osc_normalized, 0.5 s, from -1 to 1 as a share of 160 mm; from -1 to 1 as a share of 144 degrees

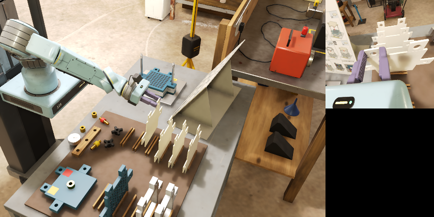R 674 -71 210, 97 5 -25, 6 -100 4, 27. Base. Camera 1027 -869 962, -28 69 -66, 91 40 4

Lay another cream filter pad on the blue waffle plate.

[-0.127, 0.408, 0.408, -0.082, 0.097, 0.135, 0.99, 0.000, 0.000, 0.000]
